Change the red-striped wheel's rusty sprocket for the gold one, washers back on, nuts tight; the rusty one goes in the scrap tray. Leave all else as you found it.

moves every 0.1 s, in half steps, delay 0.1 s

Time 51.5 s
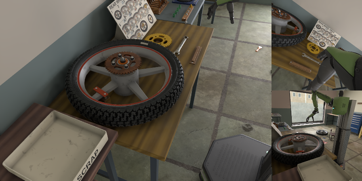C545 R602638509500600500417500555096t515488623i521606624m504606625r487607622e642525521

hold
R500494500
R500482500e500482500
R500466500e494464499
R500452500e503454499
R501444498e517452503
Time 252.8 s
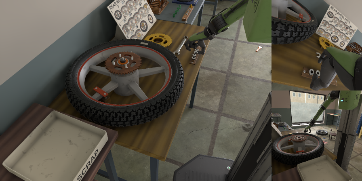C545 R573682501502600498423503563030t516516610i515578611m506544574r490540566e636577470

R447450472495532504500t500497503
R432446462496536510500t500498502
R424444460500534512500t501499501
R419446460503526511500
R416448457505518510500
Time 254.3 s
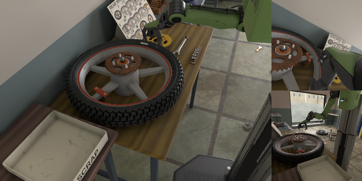C545 R510645472491600503436492576040t515509616i515584617m506544574r490540566e604611450

R403488455500472493500
R406496454499472494500
R415506455499472494500
R426514459500474493500
R444520468500478493500
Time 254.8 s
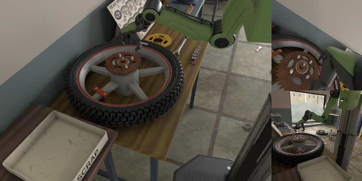C545 R485642460497600500418498557040t515509616i515584617m506544574r490540566e576617436

R462524474500480493500
R482528484501484494500
R494526491503490495500
R499516497502494497500
hold
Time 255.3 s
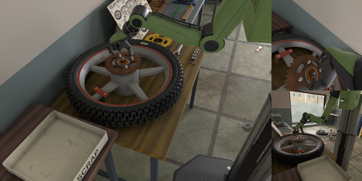C545 R476649454504600501410503543040t515509616i515584617m506544574r490540566e567616430

R500500500
hold
R500502500
R500508500
R500514500
R500518500498500499500
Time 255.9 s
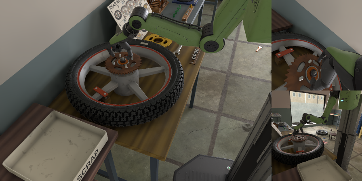C545 R476650455505600502409503542040t515509616i515584617m506544574r490540566e567616430

R500520500
R500520500498500499500
R501518498
R507510497
R513504494
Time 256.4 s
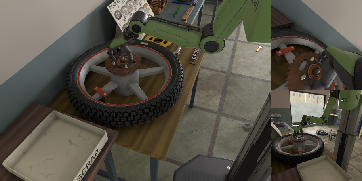C545 R476655454506600501410505542040t515509616i515584617m506544574r490540566e567617429

R519502493
R519502493t500499500
R515504495500500504500
R509506496501502510500i501493500
R500504500502500508500i501491500
